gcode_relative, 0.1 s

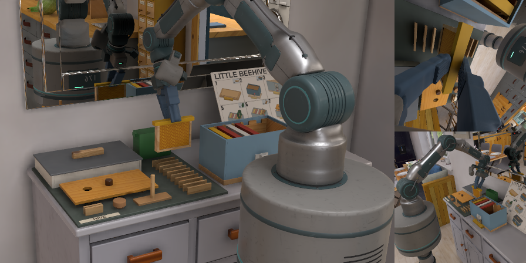R 585 55 188, -45 -1 -89, -89 -1 45, 19. Base. Camera -911 869 748, 81 -48 -33, -50 -86 3

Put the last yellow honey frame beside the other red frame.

G91 G1 X0.2 Y-0.3 Z5.3 A0.0 B0.0 C0.0 S9.7
